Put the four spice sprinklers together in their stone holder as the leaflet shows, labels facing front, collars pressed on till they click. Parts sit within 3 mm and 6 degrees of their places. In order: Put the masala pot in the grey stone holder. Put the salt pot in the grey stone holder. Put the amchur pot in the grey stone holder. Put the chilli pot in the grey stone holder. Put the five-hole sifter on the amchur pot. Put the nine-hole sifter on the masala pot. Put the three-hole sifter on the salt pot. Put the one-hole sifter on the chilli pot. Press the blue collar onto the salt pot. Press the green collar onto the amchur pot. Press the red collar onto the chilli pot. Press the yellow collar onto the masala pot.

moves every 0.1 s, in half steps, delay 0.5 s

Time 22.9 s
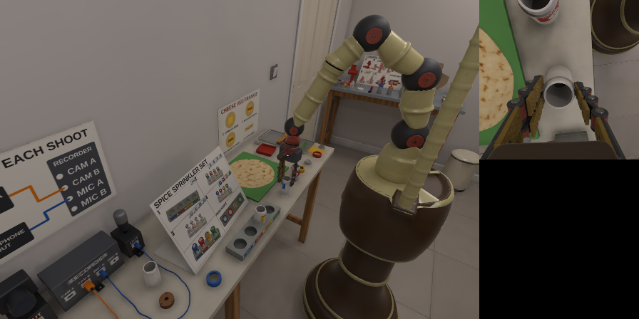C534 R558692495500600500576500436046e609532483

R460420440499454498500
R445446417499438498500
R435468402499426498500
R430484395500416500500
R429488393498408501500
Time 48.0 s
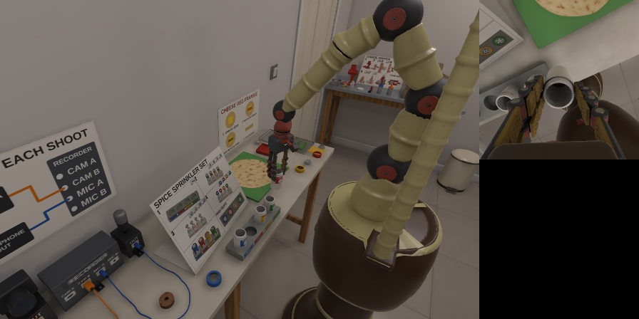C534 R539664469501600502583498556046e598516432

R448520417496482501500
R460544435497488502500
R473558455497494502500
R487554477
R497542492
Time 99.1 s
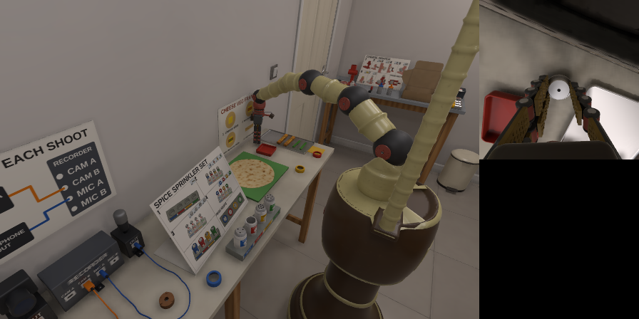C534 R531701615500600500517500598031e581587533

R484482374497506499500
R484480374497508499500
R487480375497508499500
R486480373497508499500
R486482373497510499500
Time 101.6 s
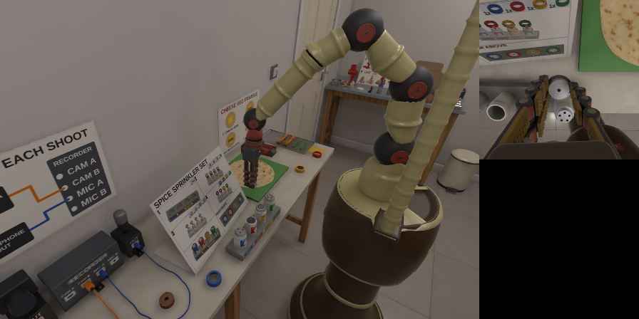C534 R514670462500600501552499585031e587526452

R493516438
R496520464
R498514487
R501502497498502501500
hold
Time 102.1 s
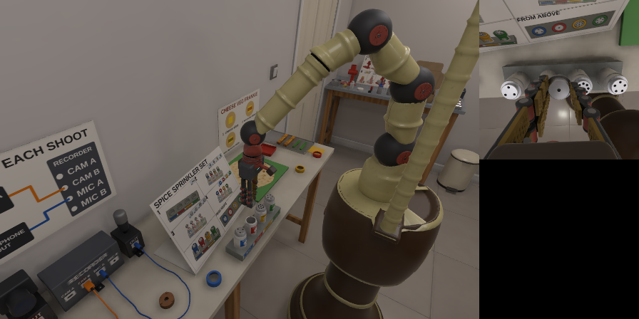C534 R511669433500600501557499582031e586525439

hold
hold
R502498499
R503498501
hold
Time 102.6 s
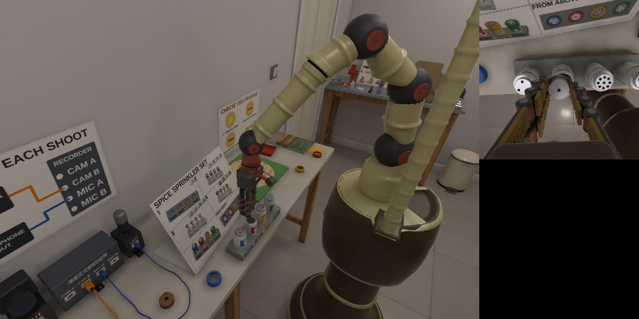C534 R509672426500600500558500582031e583528436

hold
hold
R512496504500498500500
R519498504
R517498503
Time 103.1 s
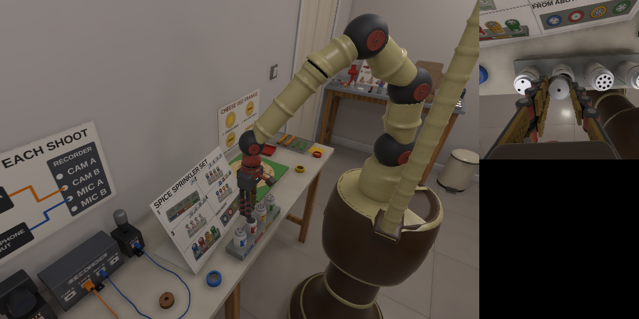C534 R509673426500600500558500582031e583528436

R508496502
hold
hold
hold
hold
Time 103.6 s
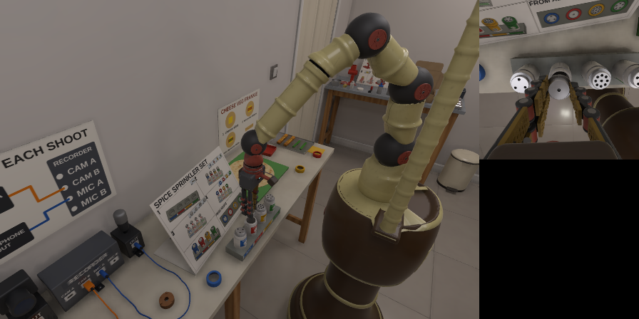C534 R512673426500600500557500582031e584527436

R506494501
hold
hold
hold
R501512502500498500500
R501526502
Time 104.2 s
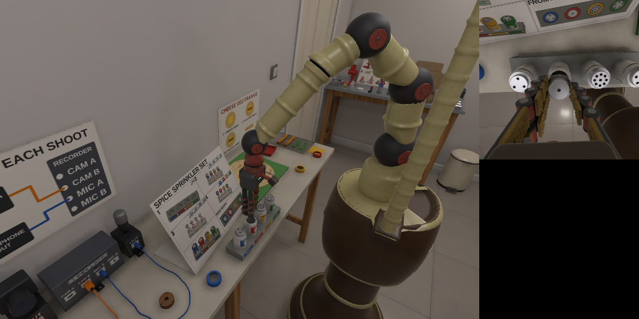C534 R512673426500600500557500582031e584527436

R503530501
R503522501
R504514499
R504510499
R503512501
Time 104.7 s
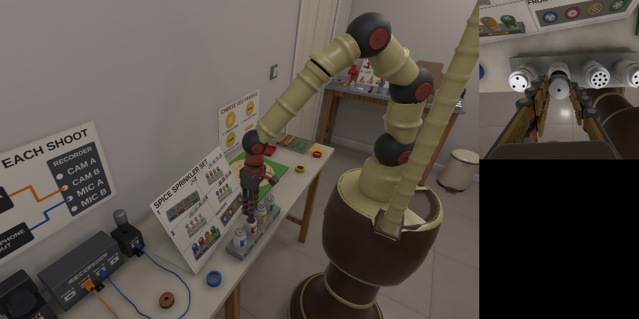C534 R512673426500600500557500582031e584527436

R503512501
R503508501
hold
hold
hold
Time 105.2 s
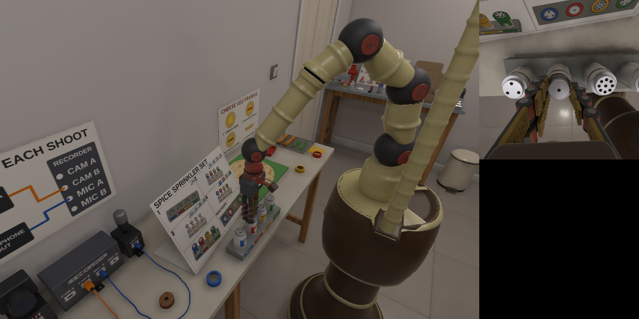C534 R512680426500600500556500583031e580530435

hold
hold
R503500501
hold
hold
R503500501500500500513
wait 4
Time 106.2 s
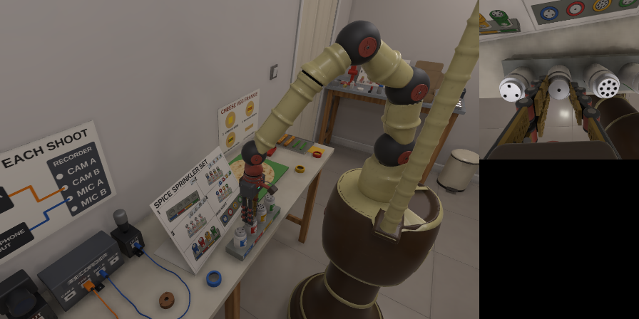C534 R512682426500600500556500583031e578532435

hold
hold
hold
hold
hold
hold
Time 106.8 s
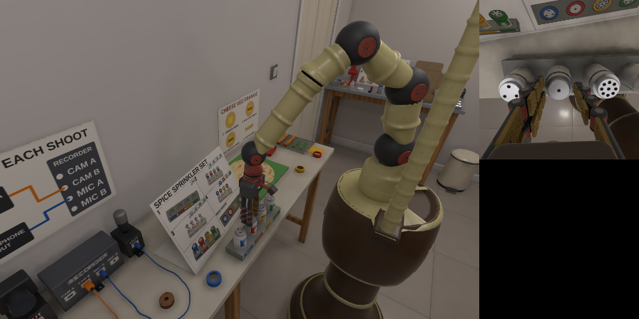C534 R512683426501600500556499583045e578532435

R498470494
R490448480
R465452446
R443478416500500500534
R425494396
R421500394
R428504397498502501500
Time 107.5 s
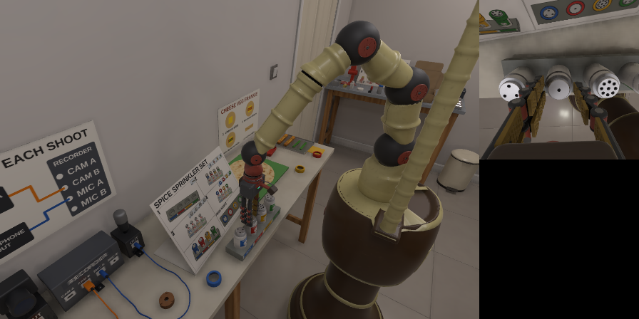C534 R511681426501600500556499583045e579531435

R435512404
R441532414
R449552426
R462572446
R475576466
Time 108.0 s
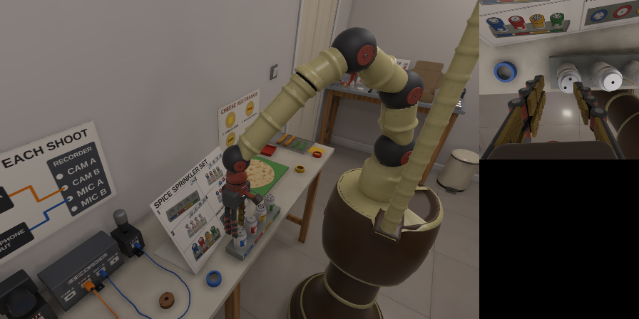C534 R496675404501600501556499583045e572536425

R492566484
R499546496
R503520501
R504504502
hold
